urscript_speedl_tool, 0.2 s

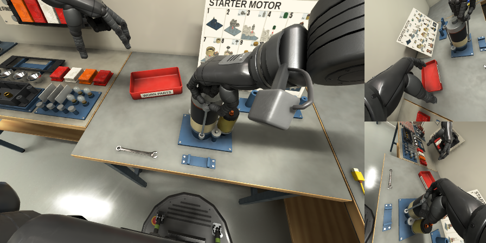R 46 248 202, -9 99 8, -74 -11 66, 5, tips 17 31 106, 19 59 109, 7 44 64, -10 41 57, -22 41 52. L -202 202 361, 1 100 0, -91 1 -42, 94, tips 15 8 124, 24 -101 125, 6 -102 125, -10 -41 66, -21 -39 59. Base. Camera 1267, -2 84 54, 100 2 0

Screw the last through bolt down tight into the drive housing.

speedl(in_tool([0.003, 0.001, -0.004, 0.04, 0.20, -1.73]), a=5) # right
rq_move(230) # right
set_thumb([-0.003, -0.013, -0.002]) # right
set_index([-0.005, 0.018, 0.000]) # right
set_middle([0.000, 0.000, 0.010]) # right
set_ring([0.002, 0.002, 0.008]) # right
set_little([-0.001, 0.000, 0.005]) # right
speedl(in_tool([0.000, -0.003, 0.000, 0.00, 0.00, 0.00]), a=5) # left
rq_move(4) # left
set_thumb([0.000, 0.000, 0.000]) # left
set_index([0.000, 0.000, 0.000]) # left
set_middle([0.000, 0.000, 0.000]) # left
set_ring([0.000, 0.000, 0.000]) # left
set_little([0.000, 0.000, 0.000]) # left
set_base([0.000, 0.000, 0.00])
